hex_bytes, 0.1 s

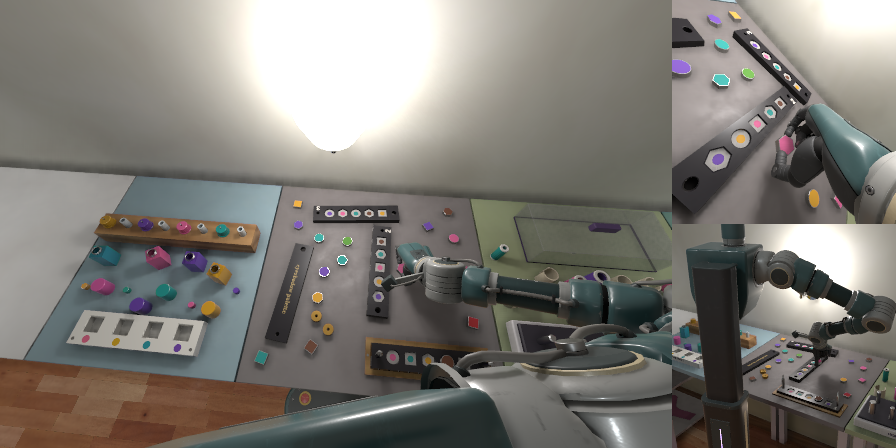R 175 700 284, 0 100 -1, -15 0 99, 13, tips 17 27 107, 18 66 108, 7 45 63, -10 41 56, -22 42 51. Base. Camera 753, 0 85 52, 100 0 0

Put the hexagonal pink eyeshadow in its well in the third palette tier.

88A9177F87EE7FE77BFFF800800800800800800800800800800800800800800800800800800
